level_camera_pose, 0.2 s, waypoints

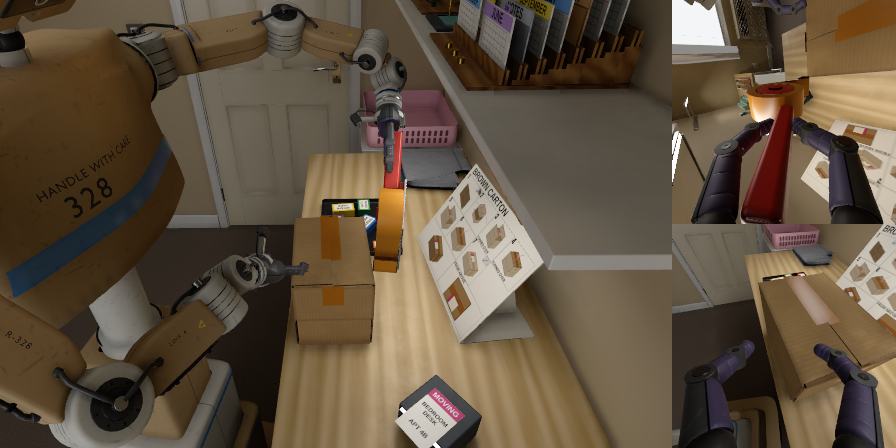R -127 627 710, 27 54 80, 95 1 -32, 70, tips 0 -43 146, 0 43 146. L 107 462 820, -4 62 -79, 6 79 61, 15, tips 0 15 145, 0 -16 146. Base. Camera 872, -1 60 80, 100 2 0
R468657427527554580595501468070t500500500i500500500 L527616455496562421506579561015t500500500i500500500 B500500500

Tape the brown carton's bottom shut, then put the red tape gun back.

R468657429528553580594501467071i500501501 L517605450488571430515571569000t500475486i500538476 B500499500
